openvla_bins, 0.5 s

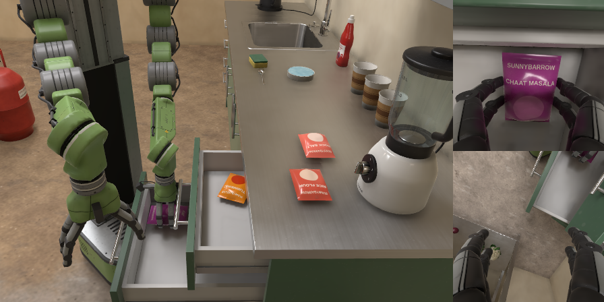R -255 186 736, -3 82 57, 88 -25 41, 126, tips 18 -74 147, 18 74 147, -18 74 147, -18 -74 147. L -195 211 1180, -4 82 57, -3 -57 82, 79, tips 18 50 147, 18 -45 147, -18 -47 146, -18 48 146. Camera 1515, 3 -82 -57

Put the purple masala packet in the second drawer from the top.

128 128 128 128 128 128 255 128 128 128 128 128 128 128 128 128 128 128 128 127 141 137 128 128 128 131 128 128 128 128 128 128 128 128 128 128 128 128
